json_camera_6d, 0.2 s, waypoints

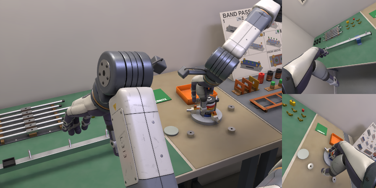R 188 36 1061, 0 86 50, -16 -49 85, 45, tips 15 6 124, 15 88 126, 6 44 74, -10 40 66, -21 39 60. L -89 93 684, 1 86 50, 72 35 -61, 96, tips 15 12 123, 21 -106 124, 4 -106 125, -13 -107 122, -28 -104 102. Base. Camera 665, -1 -86 -50
{"right": {"position": [0.188, 0.036, 1.061], "rotation": [-0.986, 0.086, -0.140, -0.164, -0.495, 0.853], "gripper": 0.045, "thumb": [0.015, 0.006, 0.124], "index": [0.015, 0.088, 0.126], "middle": [0.006, 0.044, 0.074], "ring": [-0.010, 0.040, 0.066], "little": [-0.021, 0.039, 0.060]}, "left": {"position": [-0.089, 0.093, 0.684], "rotation": [0.699, -0.364, 0.616, 0.715, 0.349, -0.605], "gripper": 0.096, "thumb": [0.015, 0.012, 0.123], "index": [0.021, -0.106, 0.124], "middle": [0.004, -0.106, 0.125], "ring": [-0.013, -0.107, 0.122], "little": [-0.028, -0.104, 0.102]}, "base": [0.000, 0.000, 0.000]}

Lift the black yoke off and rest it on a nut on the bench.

{"right": {"position": [0.230, -0.025, 1.101], "rotation": [-0.994, -0.050, 0.093, 0.106, -0.499, 0.860], "gripper": 0.041, "thumb": [0.015, 0.008, 0.124], "index": [0.015, 0.085, 0.125], "middle": [0.006, 0.043, 0.075], "ring": [-0.010, 0.040, 0.067], "little": [-0.021, 0.039, 0.059]}, "left": {"position": [-0.089, 0.092, 0.684], "rotation": [0.699, -0.363, 0.616, 0.715, 0.349, -0.606], "gripper": 0.096, "thumb": [0.015, 0.012, 0.123], "index": [0.021, -0.106, 0.124], "middle": [0.004, -0.106, 0.125], "ring": [-0.013, -0.107, 0.122], "little": [-0.028, -0.104, 0.102]}, "base": [0.000, 0.000, 0.000]}
